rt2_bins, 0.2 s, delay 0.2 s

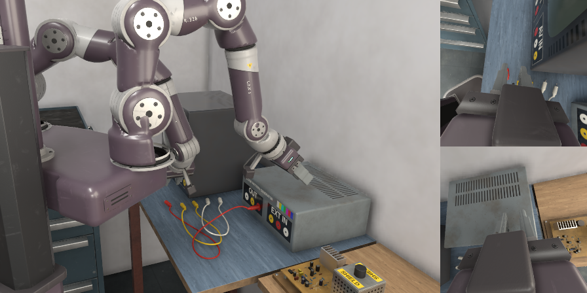R 402 -435 193, 59 -44 -68, -60 -80 0, 27. L 382 -30 93, 45 52 -72, 76 -65 1, 26. Base. Camera -514 -676 585, 83 44 -33, 48 -88 3

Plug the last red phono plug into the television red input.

0 128 128 128 128 128 128 182 122 125 124 128 126 145 184 128 128 128
